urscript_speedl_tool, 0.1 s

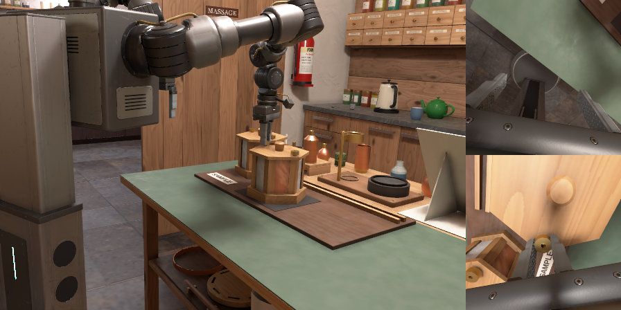R 118 267 1358, 0 100 0, -48 0 -88, 23. L -233 176 1302, 0 100 0, 85 0 -52, 110. Base. Camera 1252, 1 23 97, 100 -3 0

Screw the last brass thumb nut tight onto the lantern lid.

speedl(in_tool([-0.003, -0.003, 0.001, 0.01, 0.00, 2.29]), a=5) # right
rq_move(221) # right
speedl(in_tool([0.000, 0.000, 0.000, 0.00, 0.00, 0.00]), a=5) # left
rq_move(0) # left
set_base([0.000, 0.000, 0.00])
